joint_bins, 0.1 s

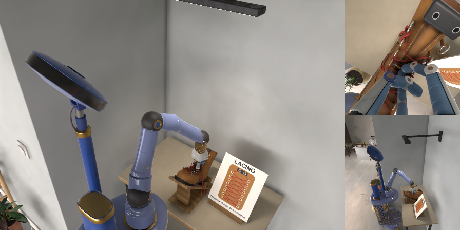R joints -27 24 -44 114 39 46 49, 504 -33 1016, 19 14 -97, 2 -99 -14, 14, tips 0 28 100, 7 3 136, -8 3 136. Torso joints 583. Base. Camera -517 -618 2174, 65 50 -57, 62 -79 2

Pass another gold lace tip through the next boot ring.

127 128 128 128 128 128 129 19 128 128 128 128 128 128 128 128 128 128 128 128 128
